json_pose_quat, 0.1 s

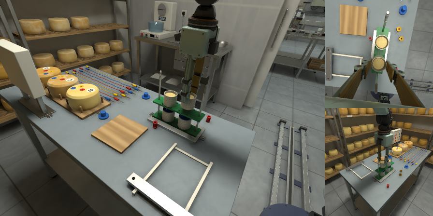R 747 187 185, 1 0 -100, 0 -100 0, 56. Base. Camera 529 717 496, 45 -70 -56, -82 -57 6
{"arm": {"position": [0.747, 0.187, 0.185], "rotation": [0.002, 1.000, 0.000, 0.005], "gripper": 0.056}, "base": [0.000, 0.000, 0.000]}

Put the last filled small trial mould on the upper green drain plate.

{"arm": {"position": [0.747, 0.187, 0.181], "rotation": [0.001, 1.000, 0.000, 0.004], "gripper": 0.053}}
